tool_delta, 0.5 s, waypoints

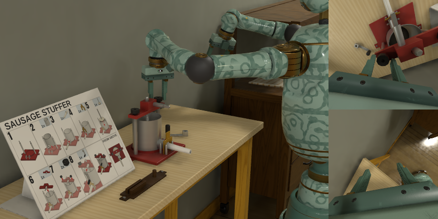R 240 519 2320, -30 94 15, 93 25 29, 71. L -23 543 1802, -1 100 1, -93 0 -36, 40. Base. Camera 727, 0 31 95, 100 0 0

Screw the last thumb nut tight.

R500500500 L500501501500500469460 B500500500
